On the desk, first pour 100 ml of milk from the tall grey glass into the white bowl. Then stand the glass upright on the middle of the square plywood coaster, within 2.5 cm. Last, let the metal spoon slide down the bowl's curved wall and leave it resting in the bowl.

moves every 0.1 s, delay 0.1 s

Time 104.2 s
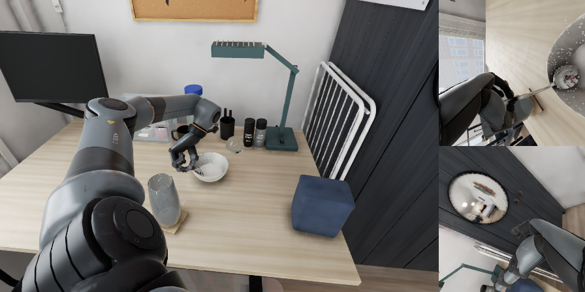C538 R606569300468507594592525529096t517487622i529606624m506607625r482607621e592599168 L464628382508572431597479489000t517461607i524448608m506455563r486457556e440557342

hold
hold
hold
hold
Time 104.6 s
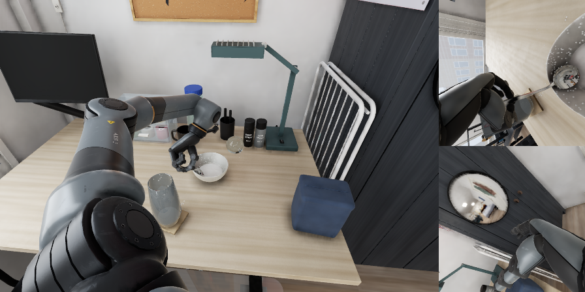C538 R606569300468507594592525529096t517487622i529606624m506607625r482607621e592599168 L464628382508572431597479488000t517461607i524448608m506455563r486457556e440557342

hold
hold
hold
hold
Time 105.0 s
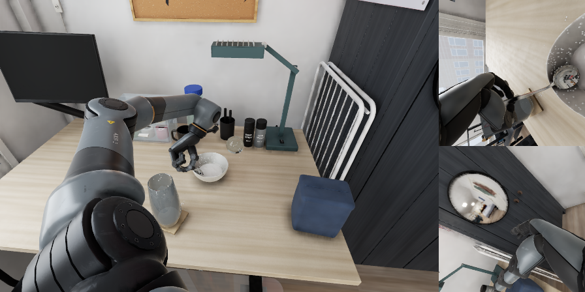C538 R606569300468507594592525529096t517487622i529606624m506607625r482607621e592599168 L464628382508572431597479488000t517461607i524448608m506455563r486457556e440557342

hold
hold
hold
hold
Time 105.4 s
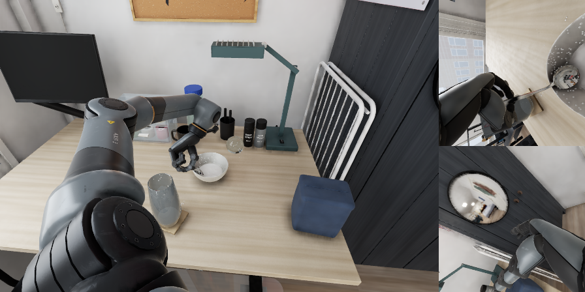C538 R606569300468507594592525529096t517487622i529606624m506607625r482607621e592599168 L464627382508572431597479488000t517461607i524448608m506455563r486457556e440557342

hold
hold
hold
hold
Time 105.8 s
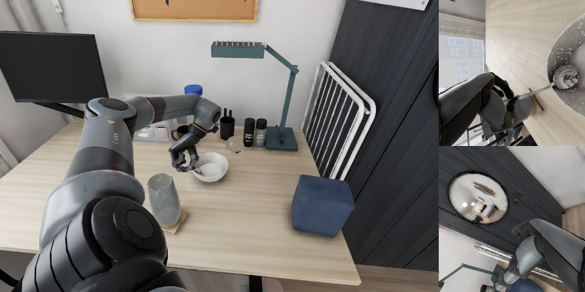C538 R606569300468507594592525529096t517487622i529606624m506607625r482607621e592599168 L464627382508572431597479488000t517461607i524448608m506455563r486457556e440557342

hold
hold
hold
hold
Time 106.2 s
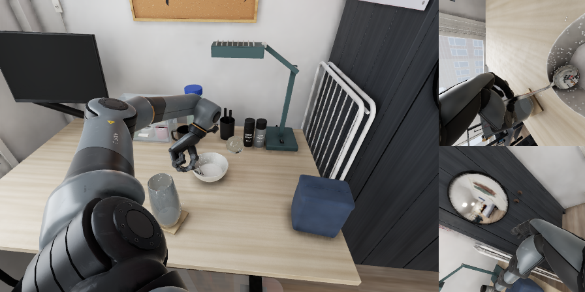C538 R606569300468507594592525529096t517487622i529606624m506607625r482607621e592599168 L464627382508572431597479488000t517461607i524448608m506455563r486457556e440557342

hold
hold
hold
hold
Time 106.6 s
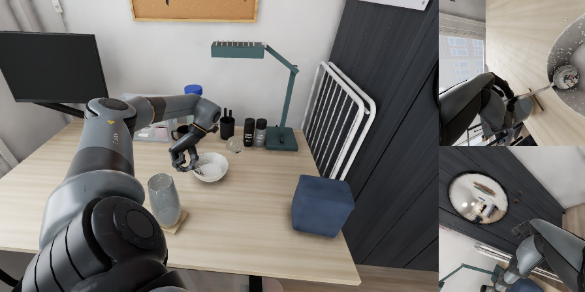C538 R606569300468507594592525529096t517487622i529606624m506607625r482607621e592599168 L464628382508572431597479488000t517461607i524448608m506455563r486457556e440557342

hold
hold
hold
hold
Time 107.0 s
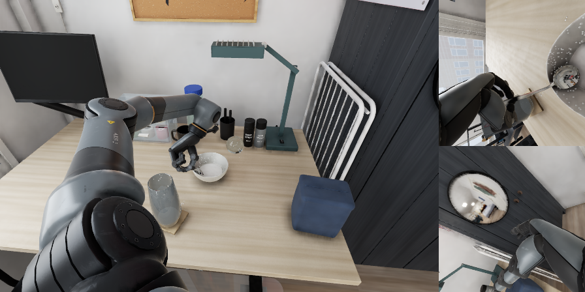C538 R606569300468507594592525529096t517487622i529606624m506607625r482607621e592599168 L464628382508572431597479488000t517461607i524448608m506455563r486457556e440557342

hold
hold
hold
hold
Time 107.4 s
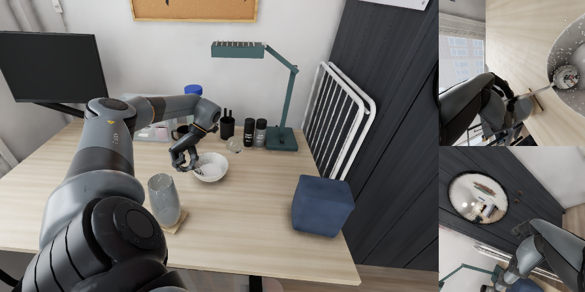C538 R606569300468507594592525529096t517487622i529606624m506607625r482607621e592599168 L464628382508572431597479488000t517461607i524448608m506455563r486457556e440557342

hold
hold
Lt501497499i500502500
Lt500499500i500501500
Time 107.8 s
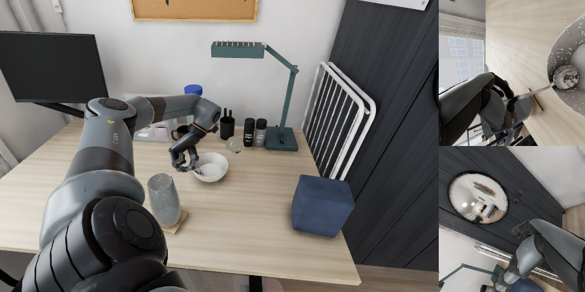C538 R606569300468507594592525529096t517487622i529606624m506607625r482607621e592599168 L464628382508572431597479488000t517461607i524448608m506455563r486457556e440557342

Lt500501500i500499500
Lt500502500
Li500498499
Lt500503500i500497500
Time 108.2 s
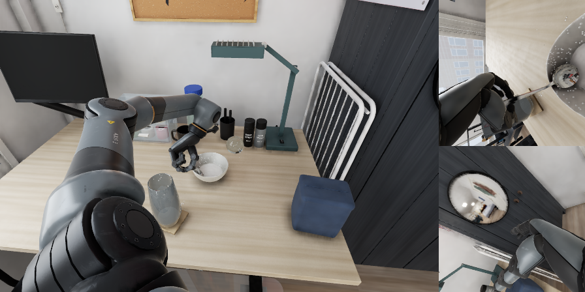C538 R606569300468507594592525529096t517487622i529606624m506607625r482607621e592599168 L464628382508572431597479488000t517463607i525447609m506455563r486457556e440557342

Lt500506500i501493500m500501502r500501502
Lt500512500i501488500m500501507r500501505
Lt500513500i501485500m500502507r500501505
Lt500510501m500501507r500501505
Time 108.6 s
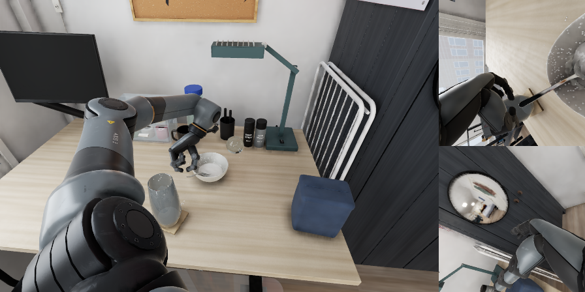C538 R606569300468507594592525529096t517487622i529606624m506607625r482607621e592599168 L464627382508572431597479488009t517472607i525436608m506456568r487458560e440557342

Lt500506500m500500505r500501505
Lm500499504r500501505
Lt500501500
hold
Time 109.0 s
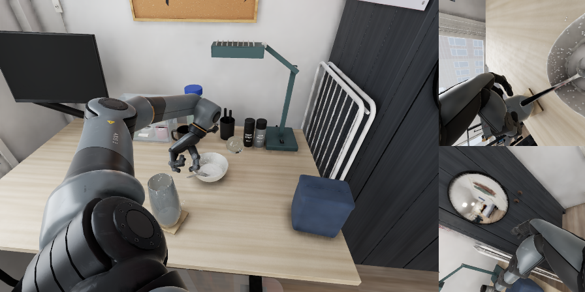C538 R606569300468507594592525529096t517487622i529606624m506607625r482607621e592599168 L464627382508572431597479488021t517479607i526428609m506456574r487460566e440557342

hold
hold
hold
hold
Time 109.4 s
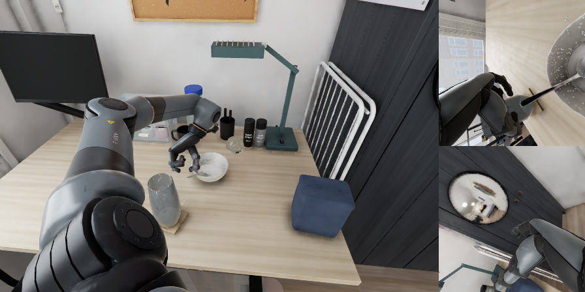C538 R606569300468507594592525529096t517487622i529606624m506607625r482607621e592599168 L464627382508572431597479488021t517479608i526428609m506456575r487460567e440557342

L500496500
L501488501e499488501
L501476501501500500500e500477499
L500465500502500499500e496468497
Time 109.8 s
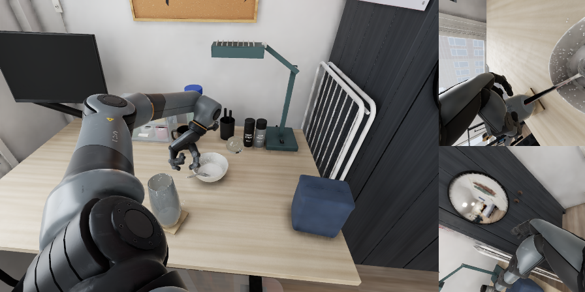C538 R606569300468507594592525529096t517487622i529606624m506607625r482607621e592599168 L464624382508572431597479488021t517479608i526428609m506456575r487460567e440555342

L496457494503500498500e485465490
L491453489505500496500e475465483
L489456486506500495500e472469479
L490462487506500495500e476473478
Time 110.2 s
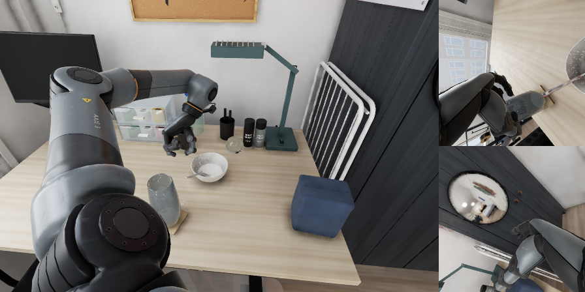C538 R606569300468507594592525530096t517487622i529606624m506607625r482607621e592599168 L462606379511577436596476487021t517479608i526428609m506456575r487460567e433541338

L493474490504500497500
L497485494502500498500
L499494498
L500499500500500500500
